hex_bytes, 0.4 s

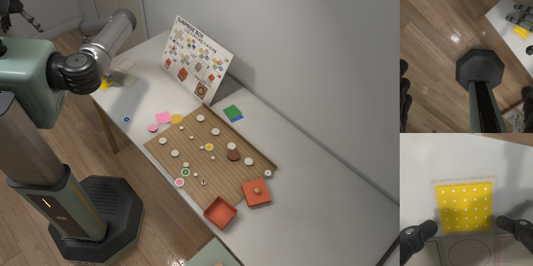R -514 1210 1209, -2 100 -2, -83 0 55, 64, tips 0 -42 138, 23 93 136, 0 40 140, -23 93 136. L -763 856 1159, 0 100 0, 100 0 -9, 126, tips 0 76 145, 23 -74 147, 0 -74 147, -23 -74 147. Base. Camera 1252, 1 82 58, 100 -1 0

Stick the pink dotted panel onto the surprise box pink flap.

80E7F85E080080080080F80080080080083D7D180080080080083D7DC800800800800800800000800800800800800800800800800800800800800800800
